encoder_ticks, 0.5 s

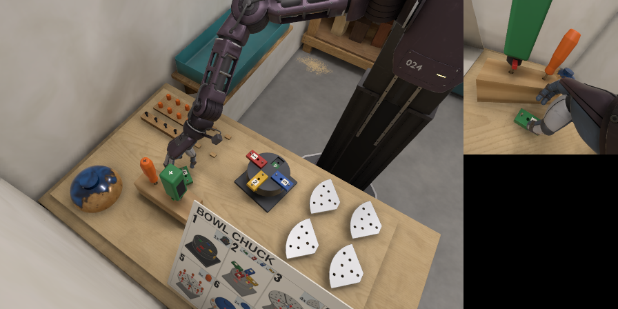R joints 70 64 -108 73 37 -21 94, 547 -433 76, 19 17 -97, 84 -54 6, 40, tips 13 13 105, 20 65 105, 6 65 105, -8 34 55, -18 33 50. Torso joints 802. Base. Camera 820 -94 854, -43 -27 -86, -56 83 2
2841,2776,814,2880,2465,1807,3118,40,13,13,105,20,65,105,6,65,105,-8,34,55,-18,33,50,802,0,0,2048

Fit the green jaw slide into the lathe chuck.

2740,2722,876,2789,2385,1843,3182,30,13,18,105,20,60,105,6,60,105,-8,34,55,-17,33,49,802,0,0,2048
